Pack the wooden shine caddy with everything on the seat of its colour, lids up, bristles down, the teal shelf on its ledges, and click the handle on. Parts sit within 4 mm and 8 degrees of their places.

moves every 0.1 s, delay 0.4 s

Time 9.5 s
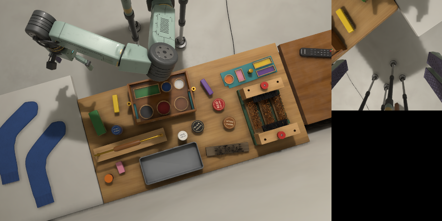C584 R421735318506599485407511534120e503694307

hold
B499503501
B495509504
B490517507
B486526510
B483533513
B481536515
B480537515
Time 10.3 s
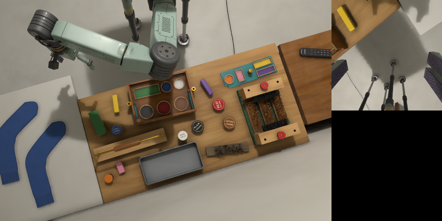C584 R423735319507599486407511534120e504694308

B480536515
B483532513
B486526511
B490518507
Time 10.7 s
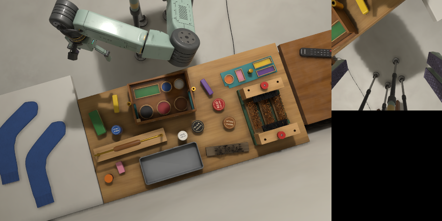C584 R442735329507599486405511530120e524694322

B495509504
hold
hold
hold
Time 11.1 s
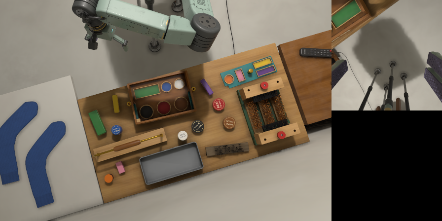C584 R454735336507599486404511527120e536694331

hold
hold
R501500499500500500460
R509501492498502500460
